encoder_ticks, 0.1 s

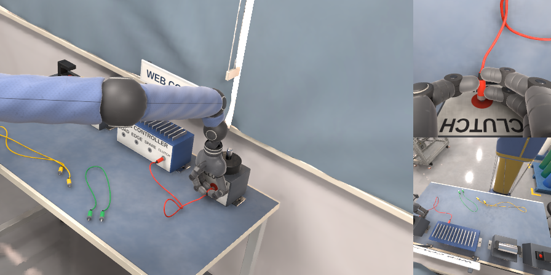R joints 98 45 -122 64 -64 15 19, 920 -575 865, 7 1 -100, -5 100 0, 4, tips 0 -16 159, 15 7 161, -15 14 160. Torso joints 728. Camera -152 -1418 1925, 66 54 -52, 69 -71 13
3158,2564,659,2778,1322,2217,2263,4,0,-16,159,15,7,161,-15,14,160,728

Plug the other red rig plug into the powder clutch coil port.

3156,2555,659,2764,1321,2222,2259,0,0,0,149,15,-8,152,-15,1,153,728
